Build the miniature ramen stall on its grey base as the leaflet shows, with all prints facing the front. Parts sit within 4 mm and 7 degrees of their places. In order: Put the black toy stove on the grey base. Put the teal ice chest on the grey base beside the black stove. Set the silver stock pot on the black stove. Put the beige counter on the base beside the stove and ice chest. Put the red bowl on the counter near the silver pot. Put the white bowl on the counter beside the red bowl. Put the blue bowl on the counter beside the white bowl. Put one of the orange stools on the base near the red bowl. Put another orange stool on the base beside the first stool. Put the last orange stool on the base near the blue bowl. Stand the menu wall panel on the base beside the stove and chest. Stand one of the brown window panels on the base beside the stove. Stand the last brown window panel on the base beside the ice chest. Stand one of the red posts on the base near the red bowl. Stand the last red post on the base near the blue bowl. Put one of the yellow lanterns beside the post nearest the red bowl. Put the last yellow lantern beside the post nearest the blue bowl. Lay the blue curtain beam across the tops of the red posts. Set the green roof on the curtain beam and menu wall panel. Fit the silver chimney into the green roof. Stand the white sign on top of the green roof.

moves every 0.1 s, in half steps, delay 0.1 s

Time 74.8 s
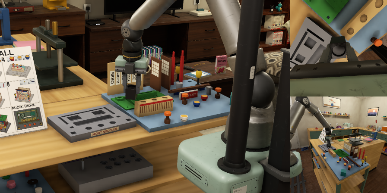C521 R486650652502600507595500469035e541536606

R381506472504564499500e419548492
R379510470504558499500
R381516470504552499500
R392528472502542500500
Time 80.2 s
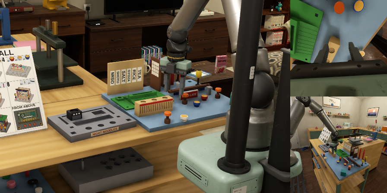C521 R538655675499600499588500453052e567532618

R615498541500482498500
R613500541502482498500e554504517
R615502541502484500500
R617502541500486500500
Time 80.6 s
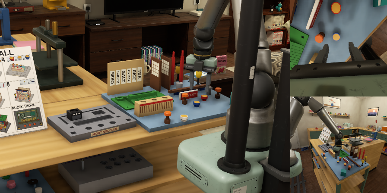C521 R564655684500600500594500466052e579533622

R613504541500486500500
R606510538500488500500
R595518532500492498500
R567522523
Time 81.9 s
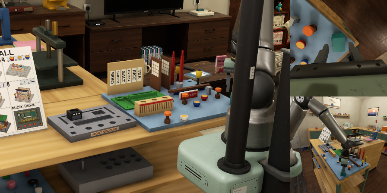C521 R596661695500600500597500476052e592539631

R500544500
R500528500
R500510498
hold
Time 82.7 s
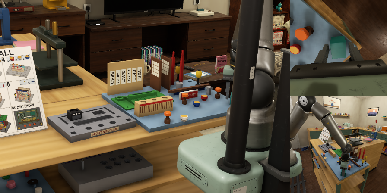C521 R596668695500600500597500476035e592542635

hold
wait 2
R498476498
R489452498
R464436490500492500500
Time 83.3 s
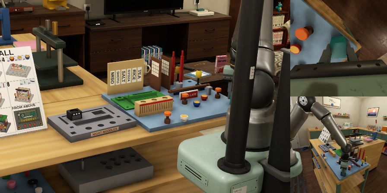C521 R595665695500600500597500476035e591540631

R438434480500482500500
R412446473500468500500
R397462469502456500500
R391478468502446500500
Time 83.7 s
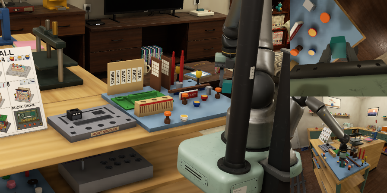C521 R580652690500600501600500494035e585532621

R389488469502442502500
R393496468502440502500
R395498470502438502500
R399500471502438502500e484502503
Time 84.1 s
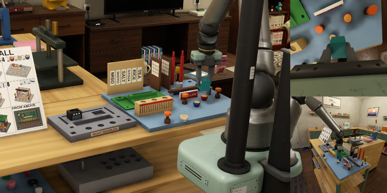C521 R556650683499600503592500538035e579531618

R402502472502440502500
R406502472502440502500
R406500472501438504500
R406500472501438504500
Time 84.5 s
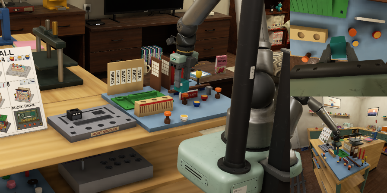C521 R534650677497600503565500576035e575532620

R406502472501440504500
R403502470501440504500
R403500470501438504500
R401500471500440502500
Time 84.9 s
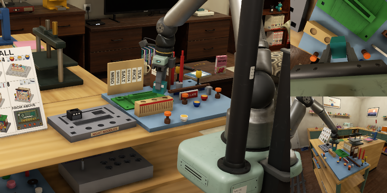C521 R516650671493600502529500596035e571534623

R399502469500440502500
R395504466501440504500
R393506466501442504500
R389512467499444504500e448548540
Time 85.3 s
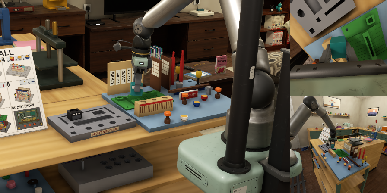C521 R491651663491600498477500597035e560542631

R389520467498450502500e442556539
R401530469500462502500
R418540472500474502500
R449544485500488502500
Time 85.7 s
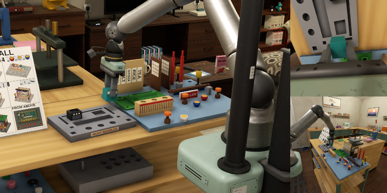C521 R470655657491599494447501585035e550552637

R477540494
R494522499
hold
R502500500
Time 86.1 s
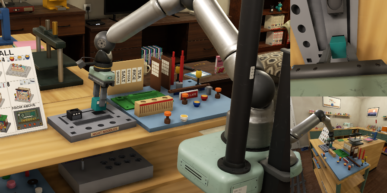C521 R462663655491599494443500582035e543558639

hold
R500500500
R500508500
R500514500
R500514500
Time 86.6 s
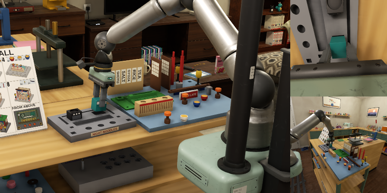C521 R462664655491599494443500582035e542558639

R502512500
R504508501
R505504503
R504504501503500495500
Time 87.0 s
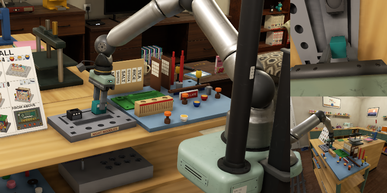C521 R463666655491599494443500582035e542559639

R502504500507500491500
R500510500508500488500
R500514500508500488500
R500516500
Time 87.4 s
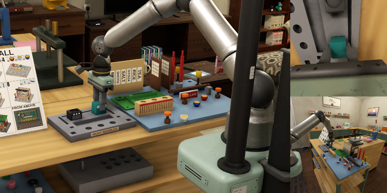C521 R463668655497600498443500582035e537560636

R500516500
R500510500
R500504500
hold
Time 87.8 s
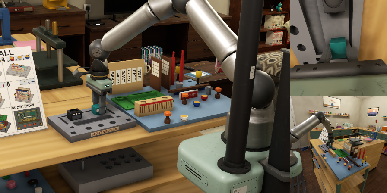C521 R462670655499600500443500582035e536561636

hold
R500504500500500500513
hold
hold
hold
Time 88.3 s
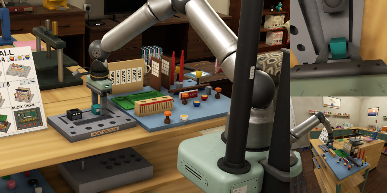C521 R463671655499600500443500582048e536561636

hold
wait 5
R498480498
R500458500
R507442503
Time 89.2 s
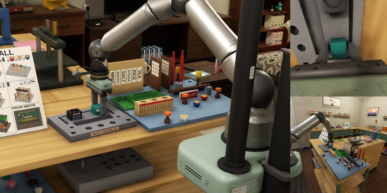C521 R462669655499600500443500582048e536560636

R519440507
R550444518498506500500
R582454530496512503500
R602468539497516507500
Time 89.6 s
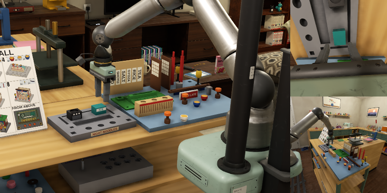C521 R468656656499600500444500583048e543552634

R611482542495520509500
R613492543493524509500
R614498549493526509497
R609500556495526509500e584486504
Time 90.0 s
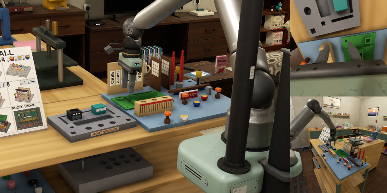C521 R495651667491600497460499592048e567541632

R603500565496526511500
R594500575496528511500
R588500584498530511500
R580500596498530513500
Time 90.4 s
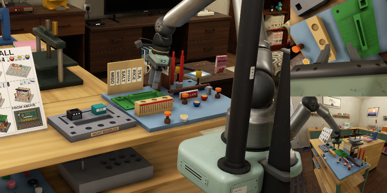C521 R517651682482598497480500598045e583542634

R571500603498528513500
R560500609498526513500
R552502613500526510500
R551506617502524510500
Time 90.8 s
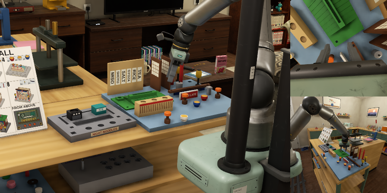C521 R530651702473596499499500600045e591547640

R547512616502520510500
R543526604501516508500
R536538589503512504500
R522544557502508502500
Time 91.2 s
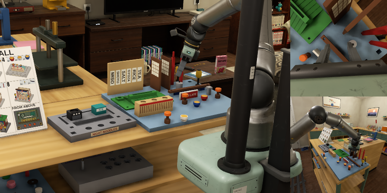C521 R542655729467594505515501599045e596564653

R509542527
R504524510
R500508502
hold
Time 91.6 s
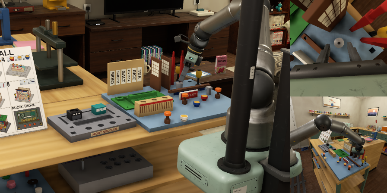C521 R544662735466594506518500598045e596569656

hold
R488524502
R480546503
R484540503
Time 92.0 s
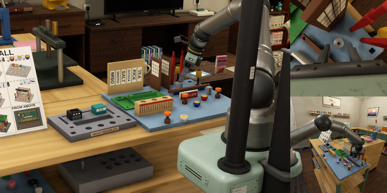C521 R543666735466594506518500598045e595572658

R496518503
hold
R498502500
R498500498500498500460
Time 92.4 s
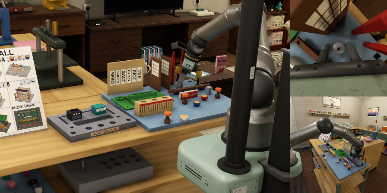C521 R541670736466594506518500598045e594573659

R500498500500498500460
R502500502500500500471
hold
R500500500
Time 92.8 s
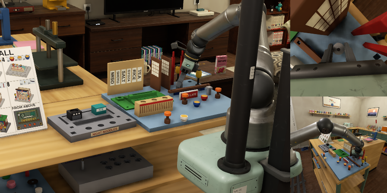C521 R541670735466594506517500599028e594573659

hold
hold
R500480490
R499458474
R493440448
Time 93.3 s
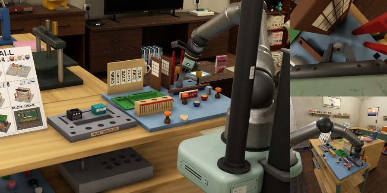C521 R541667734466594506517500598028e595572658

R481434428
R464442413
R451456405
R438472403e484444452
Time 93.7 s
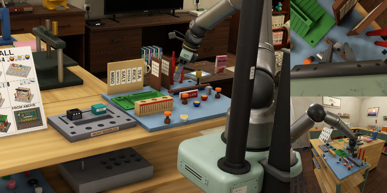C521 R534653715466594507517499598028e594552644

R431484405
R427492407
R423496408
R420500413
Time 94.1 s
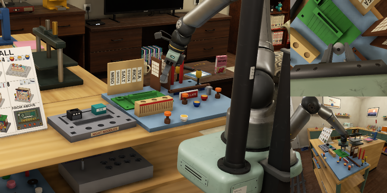C521 R520651697466594506517500598028e589544637

R416500415
R413500418
R411500420
R408500425
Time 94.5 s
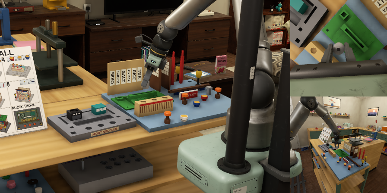C521 R499651676466594506517500599028e574538629

R406500429
R403500432
R400500436500500502500
R398500441
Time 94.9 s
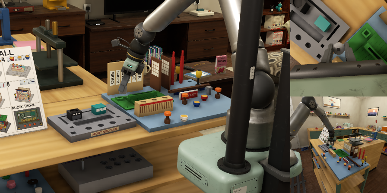C521 R477651661466594506517500598028e559538625

R396500441
R396502441
R397506443
R406514447
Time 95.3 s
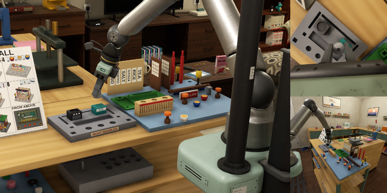C521 R454652648466594506517500598028e542542620

R417520456
R444526469
R471528483
R489518494
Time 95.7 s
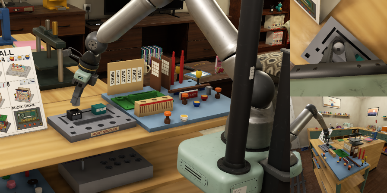C521 R441657641466594506517500598028e531548617

hold
hold
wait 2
R500508500
R500516500
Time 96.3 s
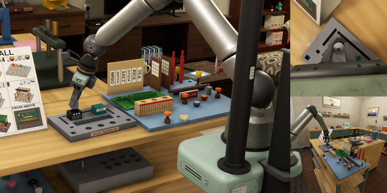C521 R441658641466594506517500598028e531548617

R500516500
R500512500
R500514500
R500516500
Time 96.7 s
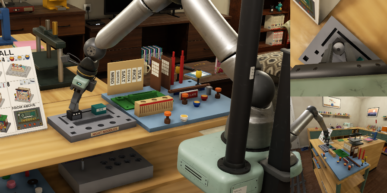C521 R441661640466594506517500598028e530550618

hold
R500502500
hold
hold
R500502500500500500514
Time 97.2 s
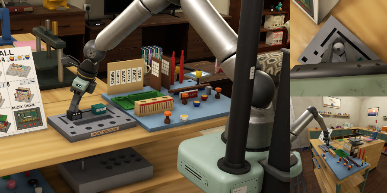C521 R441662641466594506517500598028e529551618

hold
hold
hold
hold
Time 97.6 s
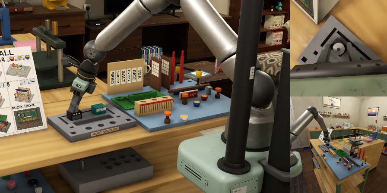C521 R441663641466594506517500598042e529551618

hold
R500480500
R502462500
R511454502
R524456508500498498500
